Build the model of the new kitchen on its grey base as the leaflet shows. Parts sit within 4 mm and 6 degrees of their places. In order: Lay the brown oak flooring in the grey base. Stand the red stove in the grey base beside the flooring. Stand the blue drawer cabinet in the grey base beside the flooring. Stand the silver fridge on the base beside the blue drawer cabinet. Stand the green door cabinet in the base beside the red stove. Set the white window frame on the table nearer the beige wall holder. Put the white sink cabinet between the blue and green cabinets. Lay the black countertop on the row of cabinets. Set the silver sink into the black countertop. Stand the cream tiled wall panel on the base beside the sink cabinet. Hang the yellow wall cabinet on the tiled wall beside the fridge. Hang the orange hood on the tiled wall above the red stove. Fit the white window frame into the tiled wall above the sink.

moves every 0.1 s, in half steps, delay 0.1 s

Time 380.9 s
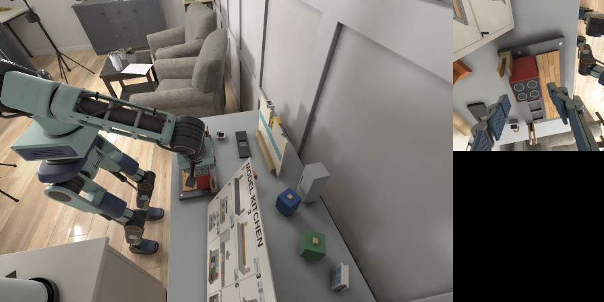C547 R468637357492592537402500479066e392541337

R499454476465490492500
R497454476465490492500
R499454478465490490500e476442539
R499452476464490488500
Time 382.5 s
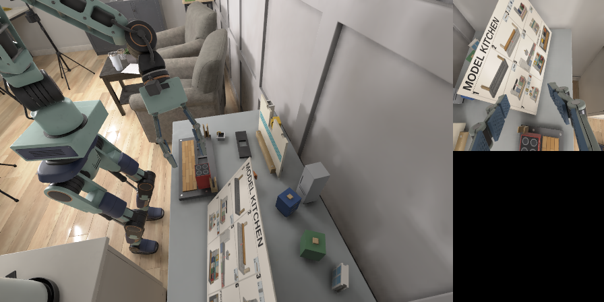C547 R468596337528580447412500452069e370500375

hold
R500500500500500500500
hold
B503499501
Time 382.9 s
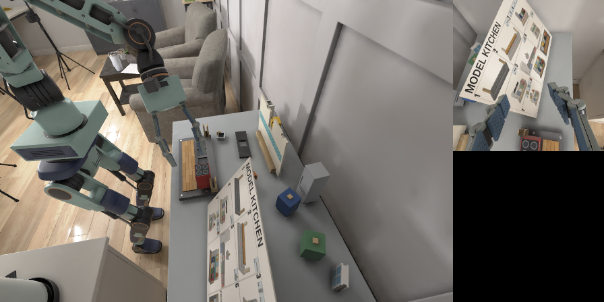C547 R468595336529579446412500452069e370499376

B511496503
B523493506
B535489509
B545486512
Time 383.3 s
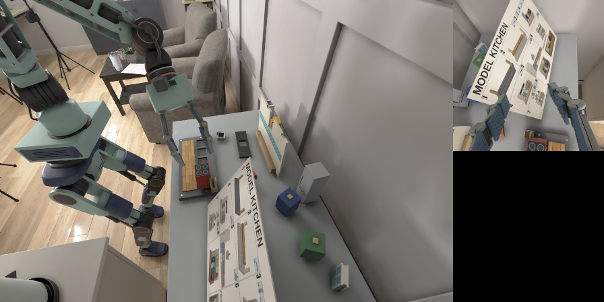C547 R475595336530579446413500451069e375499375

B552484514
B558483516
B561482516
B560482516
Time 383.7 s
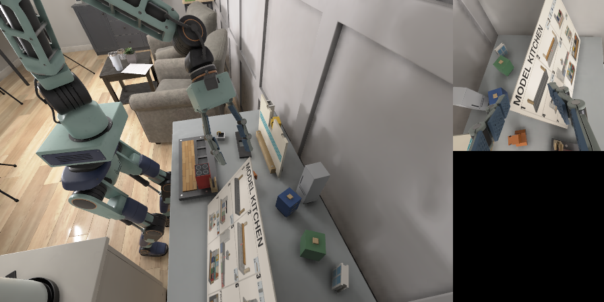C547 R502595337532579448415500447069e398499371

B557483515
B552484514
B545486512
B534489510
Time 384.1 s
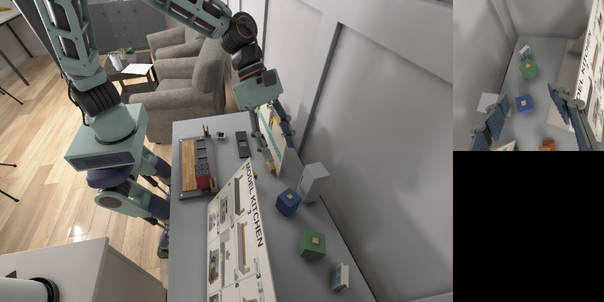C547 R530595338534579449417499444069e425499368

B523493507
B512497503
hold
hold
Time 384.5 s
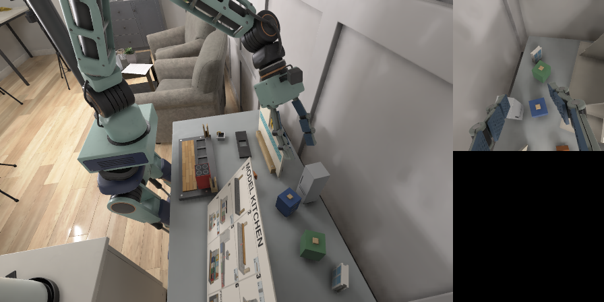C547 R540595339535579450418499442069e438499367

hold
hold
hold
hold
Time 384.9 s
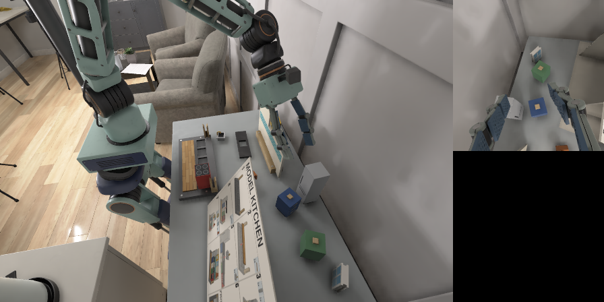C547 R539595339535579450418500442069e437499367

R500512500
R500528500
R500552500
R500570500
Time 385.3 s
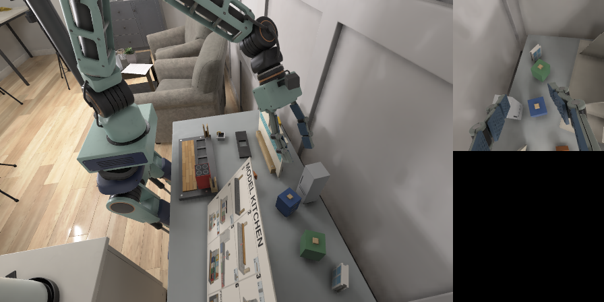C547 R539599339535579450418499442069e439500366

R500586502
R500592502
R498596500e552536478
R500594500e552540478
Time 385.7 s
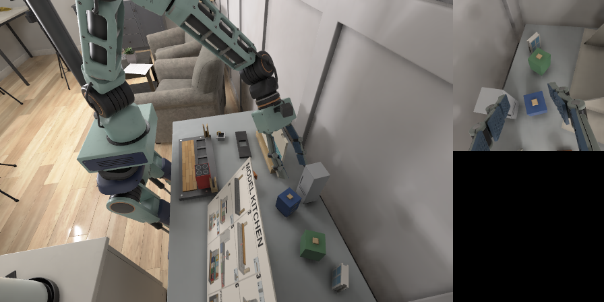C547 R539619339535579449418499442069e448505363

R500588500e550542484
R498578502e544538488
R498556502
R500534500
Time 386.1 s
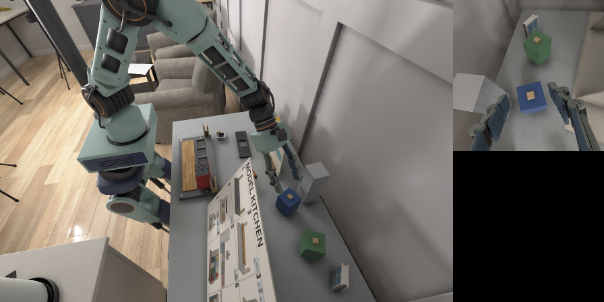C547 R539637340535579450418499442069e459514360

R500516500
hold
hold
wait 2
R504506496
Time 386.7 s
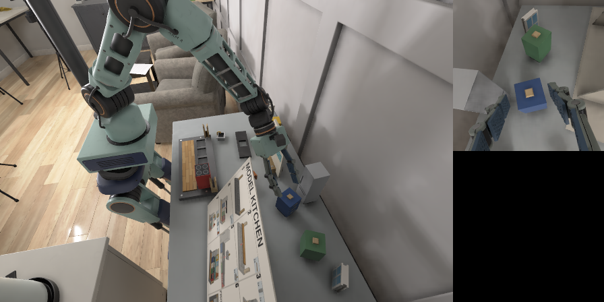C547 R539640340535579450418500442069e462517359

R508516490
R512536486
R514552484
R514556482
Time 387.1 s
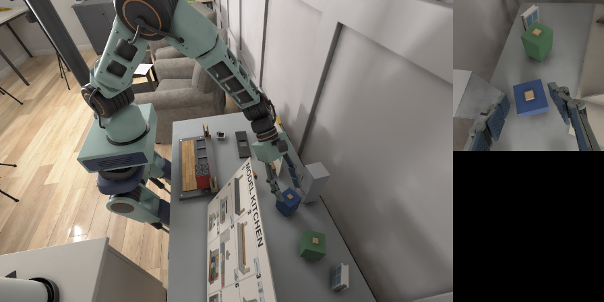C547 R541646337535579450419499442069e464520358

R510552486e526540482
R506536490
R504520494
R502508498
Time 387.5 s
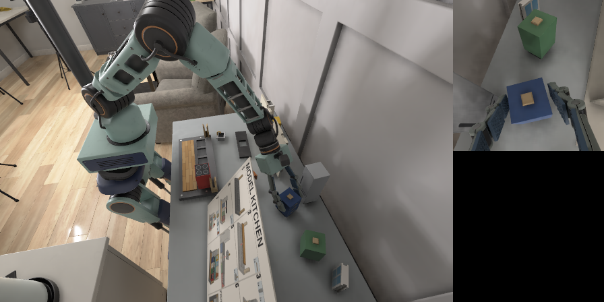C547 R543655334535579450418499442069e470528355

hold
hold
R500498500500500500460
R500500500500500500460
R500500500500500500460
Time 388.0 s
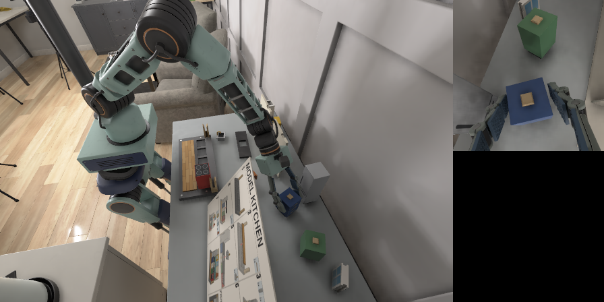C547 R544656334535579450419499442069e471529354

R500500500500500500460
R500500500500500500490
R500500500500500500490
R500496500500500500490
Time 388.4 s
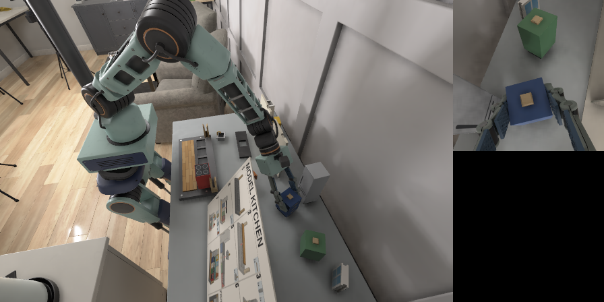C547 R544656334535579450419499442055e471529354

R498484500
R496468504500504500500
R482448516500514500500
R466436528500526500500
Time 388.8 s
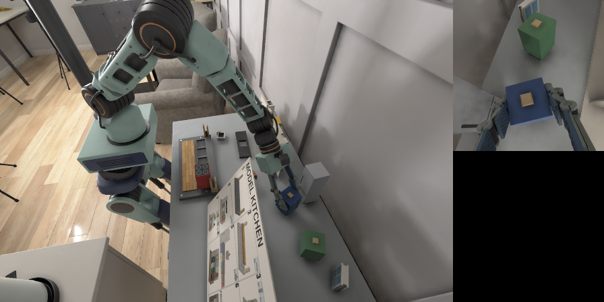C547 R543653335535579449418500443055e469526355

R454446538500534500500
R450464542500538502500
R448476542500538502500e500490524
R446480546500538502500e502494522
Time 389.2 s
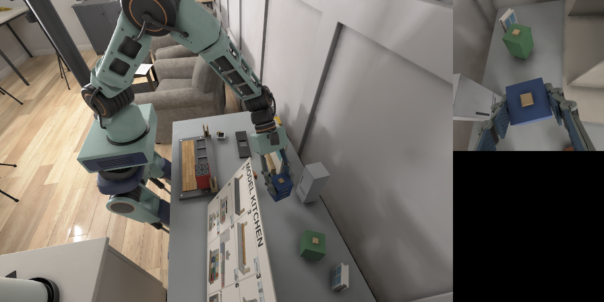C547 R534641342523579443407500463055e465519362

R444484546500538502500e506496524
R444486548500540500500e508498524
R442490548500540500500
R442492548500540502500
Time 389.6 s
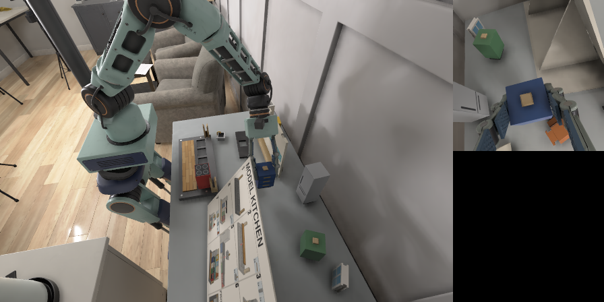C547 R522638352506579439400500491055e466517367

R442492548500540502500
R444494548500540502500
R444496548500538500500
R444498548500538500500
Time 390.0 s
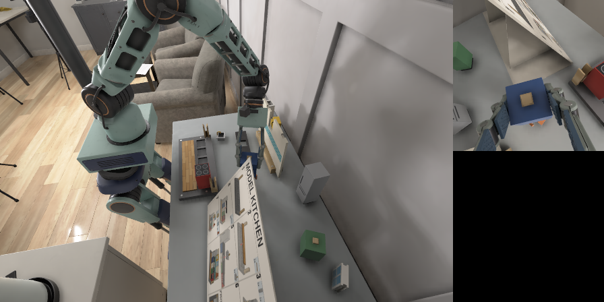C547 R511636361490579440401500517055e467517372

R442498548500540502500
R444500548500538502500
R444502548500538502500e506506504
R442502548500538502500e504504502
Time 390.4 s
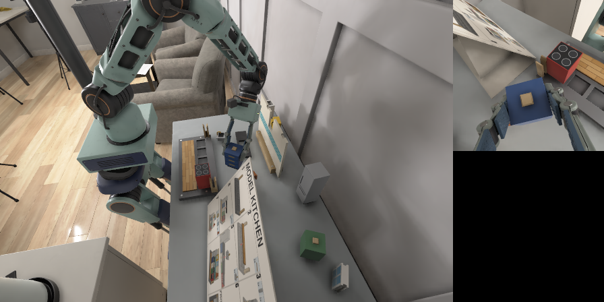C547 R498636373471579446412500548055e468517376

R444502548500540500500e502502504
R446502550500540500500e500500504
R446504550500538500500e500500502
R444508548500538500500
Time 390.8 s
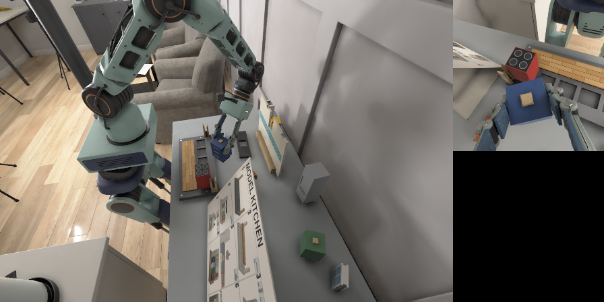C547 R485636384457579457430501571055e468517376

R444510548500538502500
R446512548500538502500
R448516546500538500500
R448520544502538500500
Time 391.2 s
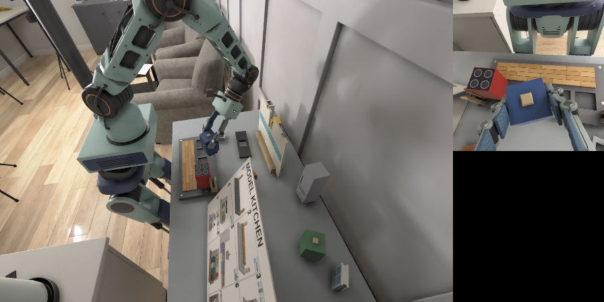C547 R473639395446579470453501588055e468517377

R454530542502536500500
R460538536500534500500
R474536524500524500500
R488530512500512500500
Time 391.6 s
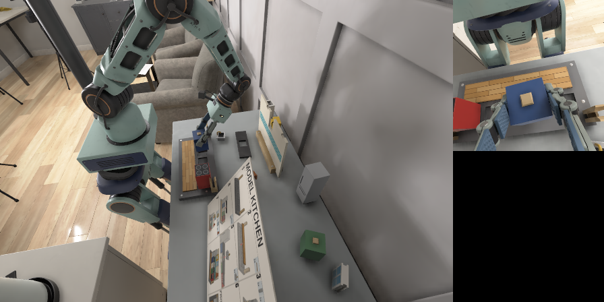C547 R462645404440579486479501598055e469519377

R496518504
hold
hold
hold
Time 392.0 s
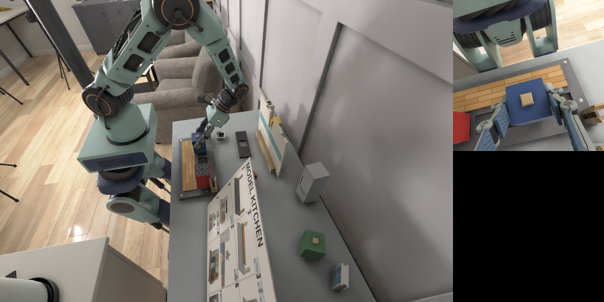C547 R461650406439579489484501599055e472521377

R502500502502500500500
R506502502
R504506500502502498500
R502510500
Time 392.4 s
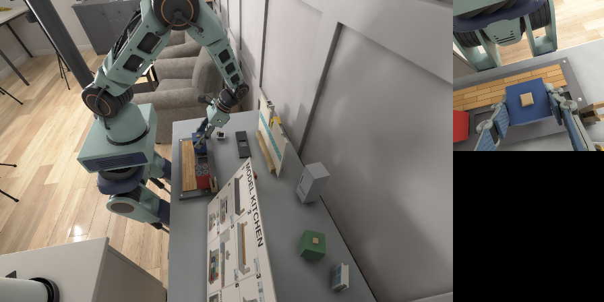C547 R462650406439579490484500599055e472521376

R500516500500500500500
R500522500
R500516500
hold
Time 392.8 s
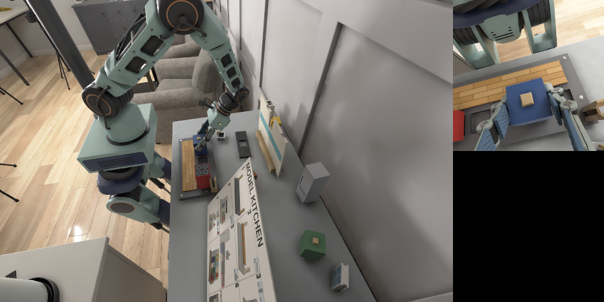C547 R462654406440579491485500599055e474524376

hold
R500500500500500500513
hold
hold
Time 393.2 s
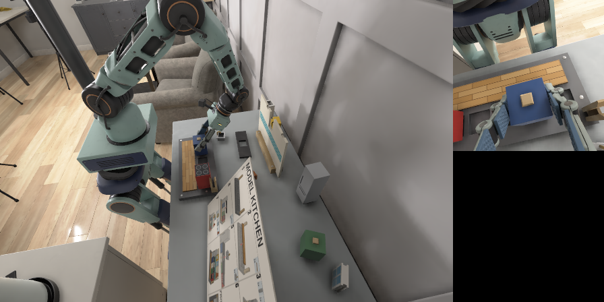C547 R462654406440579491485500599060e474524376

hold
R502498500
R506484500
R512464500e482482490
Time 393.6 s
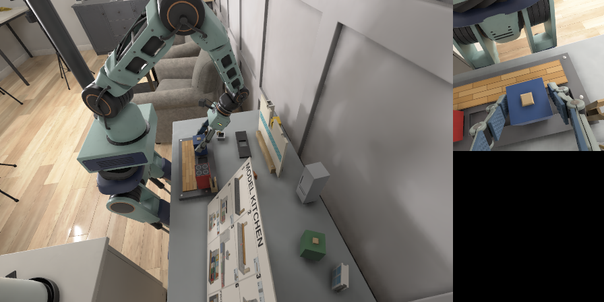C547 R462654406440579491485500599068e474524377

R524436500500494500500
R534414498500488500500
R542410492500478500500
R550416482500468502500
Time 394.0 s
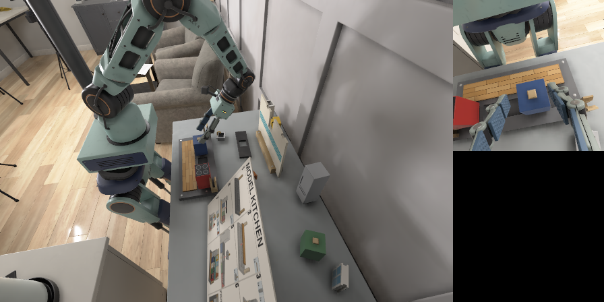C547 R468638406441580487478500598068e468517376

R558428472500462502500
R564438466500462502500
R570448460498460502500
R574460456498460502512e510508498
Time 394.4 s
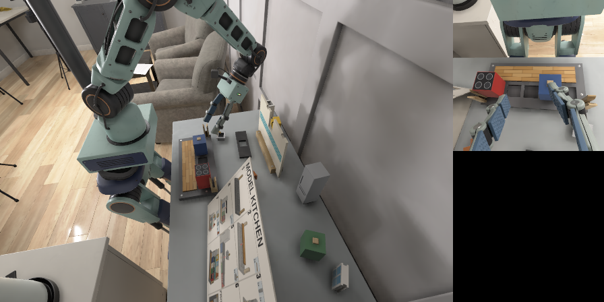C547 R481623399446579472453499588068e463513378

R576468452498460500500e514512494
R580474448500460500500e514512496
R582478450500462500500e514514500
R582484450498462500500e514514498
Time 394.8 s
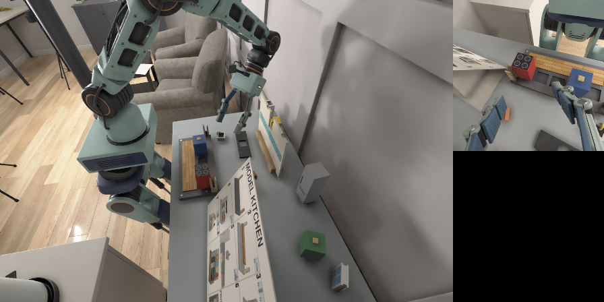C547 R498616389456579457429499570080e465515377

R582488450498460500500
R582490450498460500500
R582492450498460498500
R584496450498460498500
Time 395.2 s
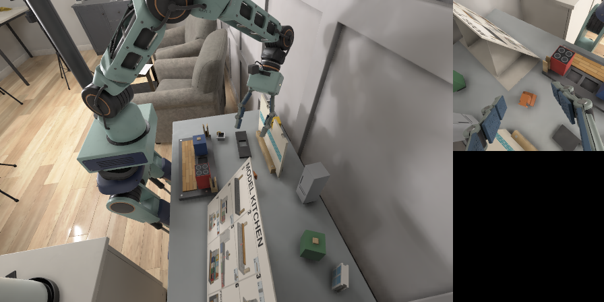C547 R516613378470578446412499547080e469518376

R584498450498462498500
R586502450500460498500
R584502452500460498500e510514480
R584504452498460498500
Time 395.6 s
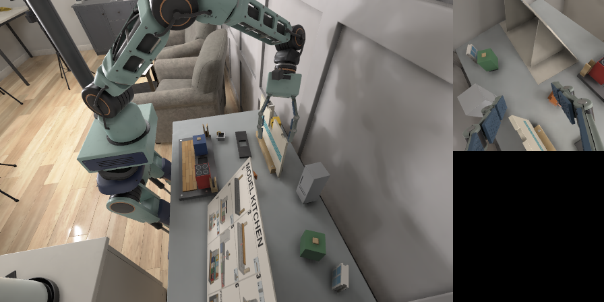C547 R534612367487578439402499520080e471521375

R586510452498460498500
R586514454500460498500
R582520456500462498500
R574526460500466498500
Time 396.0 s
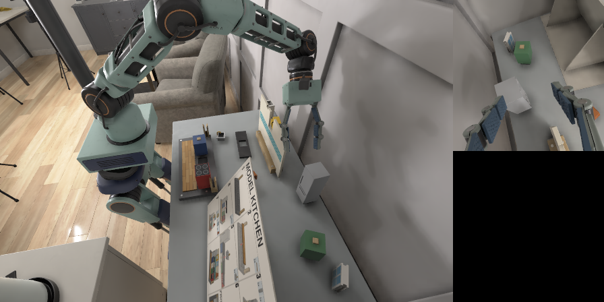C547 R553614356505578437400499491080e474525370

R552530472500478496500
R528526484500488496500
R512516494500494498500
hold
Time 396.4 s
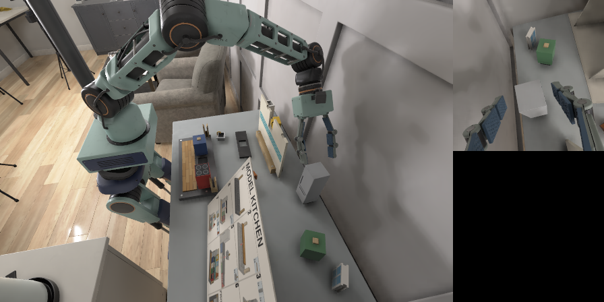C547 R562619351514578439403500477080e476529368

hold
hold
hold
hold
R500508496
